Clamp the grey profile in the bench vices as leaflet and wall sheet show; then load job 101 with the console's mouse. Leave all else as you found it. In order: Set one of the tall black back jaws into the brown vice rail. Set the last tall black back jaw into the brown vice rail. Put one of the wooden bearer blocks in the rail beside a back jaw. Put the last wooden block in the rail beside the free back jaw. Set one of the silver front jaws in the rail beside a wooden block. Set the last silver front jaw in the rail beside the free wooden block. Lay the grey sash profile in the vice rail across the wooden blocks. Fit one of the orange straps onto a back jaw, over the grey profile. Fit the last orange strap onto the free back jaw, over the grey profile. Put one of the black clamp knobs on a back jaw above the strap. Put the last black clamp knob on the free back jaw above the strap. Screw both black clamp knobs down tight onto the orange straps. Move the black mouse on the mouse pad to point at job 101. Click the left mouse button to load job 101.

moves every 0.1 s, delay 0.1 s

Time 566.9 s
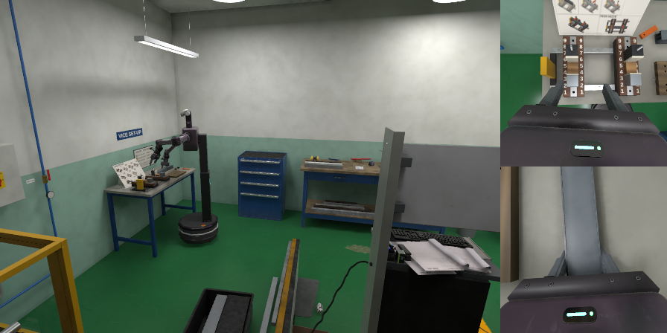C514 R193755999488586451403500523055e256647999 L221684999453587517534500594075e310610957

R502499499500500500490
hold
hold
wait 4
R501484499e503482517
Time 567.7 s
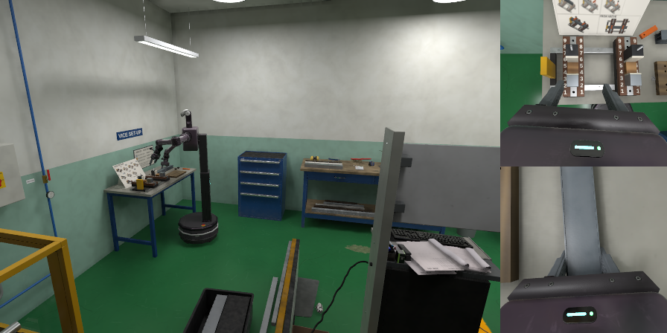C514 R194755999488586451403500523055e256647999 L221684999453587517534500594075e310610957

R502469497e508464533
R502460490e512459534
R505459479
R505463466
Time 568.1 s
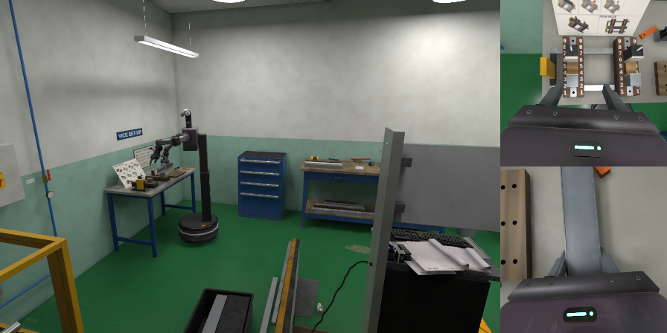C514 R194743999489587452403500523055e260634999 L221684999453587517534500594075e310610957

R504468456
R504471453
R504472454
R506473454
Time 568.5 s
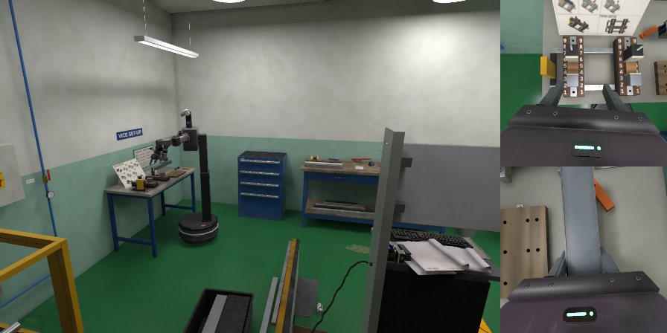C514 R196730999488587452403500524055e266624999 L221684999453587517534500594075e310610957

R506472454
R506472454
R506473454
R505475453
